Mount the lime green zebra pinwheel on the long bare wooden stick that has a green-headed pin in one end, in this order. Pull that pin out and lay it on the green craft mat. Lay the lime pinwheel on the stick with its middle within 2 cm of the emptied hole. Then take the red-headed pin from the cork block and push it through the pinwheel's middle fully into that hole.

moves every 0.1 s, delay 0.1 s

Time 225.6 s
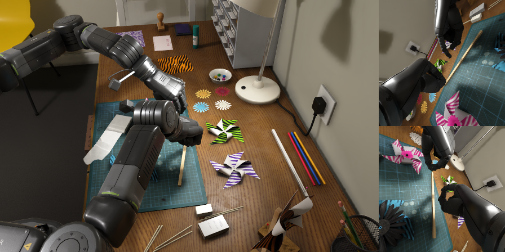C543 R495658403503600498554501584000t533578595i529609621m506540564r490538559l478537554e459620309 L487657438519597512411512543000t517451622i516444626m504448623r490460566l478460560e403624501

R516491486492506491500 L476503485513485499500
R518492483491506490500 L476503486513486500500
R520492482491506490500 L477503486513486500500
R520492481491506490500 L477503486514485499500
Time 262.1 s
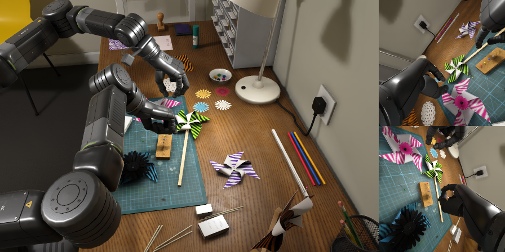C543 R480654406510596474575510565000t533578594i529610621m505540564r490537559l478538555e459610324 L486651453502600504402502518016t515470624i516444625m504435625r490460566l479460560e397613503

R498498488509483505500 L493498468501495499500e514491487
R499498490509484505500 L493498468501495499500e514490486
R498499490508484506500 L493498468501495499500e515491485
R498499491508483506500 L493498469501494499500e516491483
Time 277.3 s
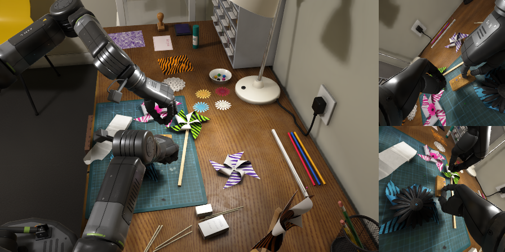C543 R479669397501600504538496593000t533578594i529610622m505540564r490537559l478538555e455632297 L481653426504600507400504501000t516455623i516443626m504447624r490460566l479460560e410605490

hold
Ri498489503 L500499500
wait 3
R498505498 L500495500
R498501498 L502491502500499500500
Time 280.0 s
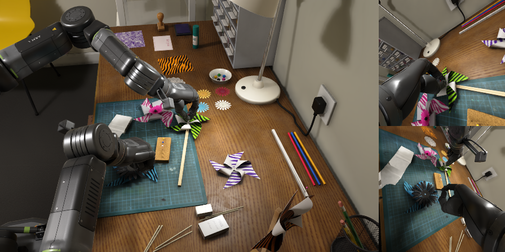C543 R467656382500600500557500582000t533578594i529610621m505540564r490537559l478538555e449624284 L499663442510599509415513449000t516455623i516443626m504447624r490460566l479460560e418611483

hold
L498500500
L497502500
hold
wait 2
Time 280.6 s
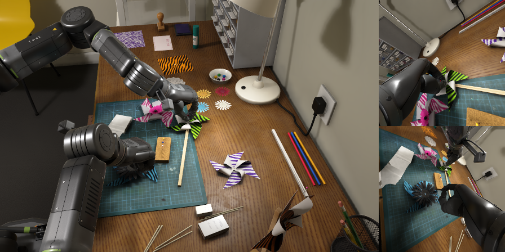C543 R467656382500600500557500582000t533578594i529610621m505540564r490537559l478538555e449624284 L498664442510599509415513449000t516455623i516443626m504447624r490460566l479460560e418611483

L499500500
L499501500
L499502500
L500502500
hold
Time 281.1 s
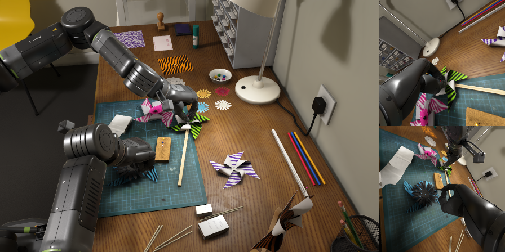C543 R467656382500600500557500582000t533578594i529610621m505540564r490537559l478538555e449624284 L498664442510599509415513449000t516455623i516443626m504447624r490460566l479460560e418612483

L499500500
hold
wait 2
L499500501
L499501501
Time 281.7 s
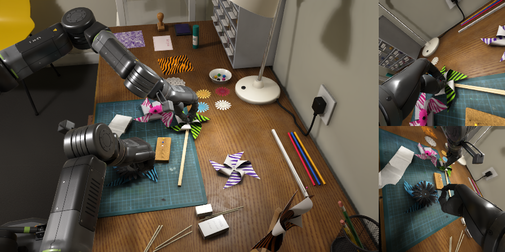C543 R467656382500600500557500582000t533578594i529610621m505540564r490537559l478538555e449624284 L498665441510599509415513449000t516455623i516443626m504447624r490460566l479460560e418612483

L499502500
L499502500
hold
hold
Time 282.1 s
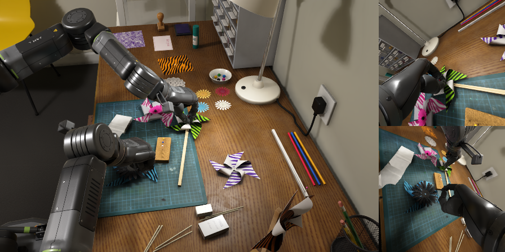C543 R467656382500600500557500582000t533578594i529610621m505540564r490537559l478538555e449624284 L498666442510599509415513449000t516455622i516444625m504447624r490460566l479460560e418612483

hold
hold
Lm500496501
hold
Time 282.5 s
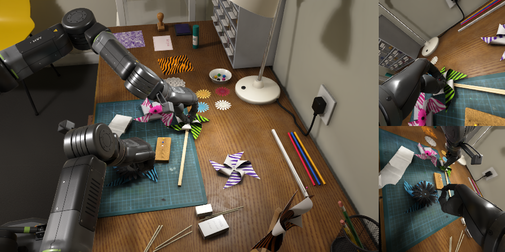C543 R467656382500600500557500582000t533578594i529610621m505540564r490537559l478538555e449624284 L498666442510599509415513449000t516455622i516444625m504447624r490460566l479460560e418612483

Lm500496501
Lm500496501
L499499500
hold
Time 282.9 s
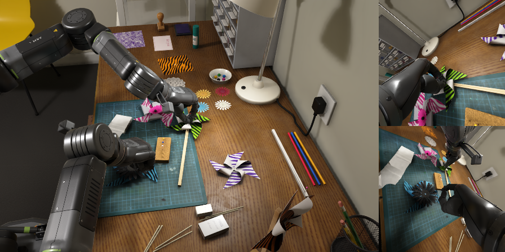C543 R467656382500600500557500582000t533578594i529610621m505540564r490537559l478538555e449624284 L498666442510599509415513449000t516454622i516444625m504442625r490460566l479460560e418613483

hold
hold
hold
hold
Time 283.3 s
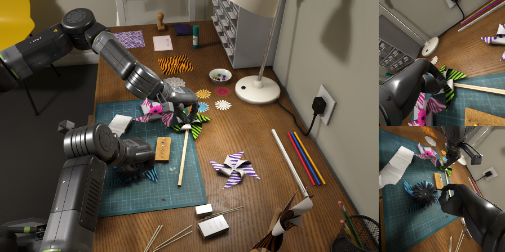C543 R467656382500600500557500582000t533578594i529610621m505540564r490537559l478538555e449624284 L498666442510599509415513449000t516455622i516443626m504441625r490460566l479460560e418613483

hold
Lm500503500
hold
Lm500503500
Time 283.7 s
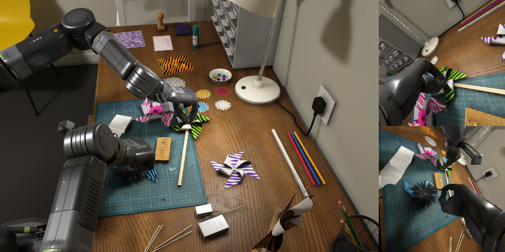C543 R467656382500600500557500582000t533578594i529610621m505540564r490537559l478538555e449624284 L498666442510599509415513449000t516455622i516443626m504442626r490460566l479460560e418613483

hold
hold
hold
hold
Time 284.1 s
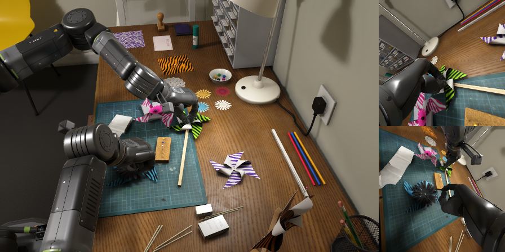C543 R467656382500600500557500582000t533578594i529610621m505540564r490537559l478538555e449624284 L498666442510599509415513449000t516455623i516443626m504444626r490460566l479460560e418613483

hold
hold
hold
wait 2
Lm501504498
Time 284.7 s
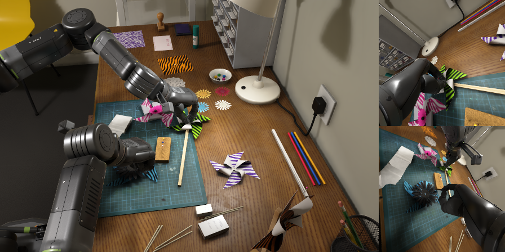C543 R467656382500600500557500582000t533578594i529610621m505540564r490537559l478538555e449624284 L498666442510599509415513449000t516455623i516443626m504444626r490460566l479460560e418613483

hold
hold
hold
Lm500502499
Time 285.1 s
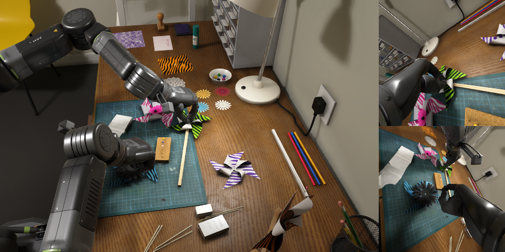C543 R467656382500600500557500582000t533578594i529610621m505540564r490537559l478538555e449624284 L498666442510599509415513449000t516455623i516443626m504446624r490460566l479460560e418613483

hold
hold
hold
hold
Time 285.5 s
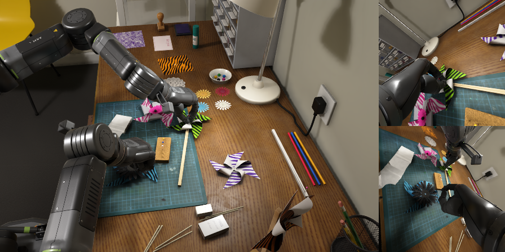C543 R467656382500600500557500582000t533578594i529610621m505540564r490537559l478538555e449624284 L498666442510599509415513449000t516455623i516443626m504446624r490460566l479460560e418613483

L499497500
L499495500e500496498
L499493500
L499493500
